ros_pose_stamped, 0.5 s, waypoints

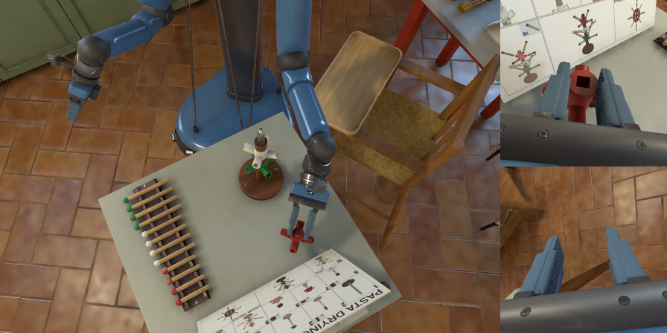R 454 -338 879, 47 -40 -79, -88 -23 -41, 48. L 639 381 882, 92 -3 -38, -3 -100 0, 31. Base. Camera 870 344 1859, -36 -12 -93, -27 96 -3
right_pose: {position: {x: 0.4538, y: -0.3382, z: 0.8789}, orientation: {x: -0.714, y: 0.619, z: -0.326, w: 0.003}}
right_gripper: {position: 0.0481}
left_pose: {position: {x: 0.6390, y: 0.3807, z: 0.8821}, orientation: {x: 0.831, y: -0.011, z: 0.556, w: 0.009}}
left_gripper: {position: 0.0310}
base: {forward: 0.0000, left: 0.0000, turn_left: 0.000}

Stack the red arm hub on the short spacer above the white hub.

right_pose: {position: {x: 0.4536, y: -0.3384, z: 0.8791}, orientation: {x: -0.714, y: 0.619, z: -0.326, w: 0.003}}
left_pose: {position: {x: 0.5967, y: 0.3317, z: 1.0604}, orientation: {x: 0.828, y: -0.159, z: 0.527, w: 0.103}}
left_gripper: {position: 0.0261}
base: {forward: 0.0000, left: -0.0001, turn_left: 0.000}
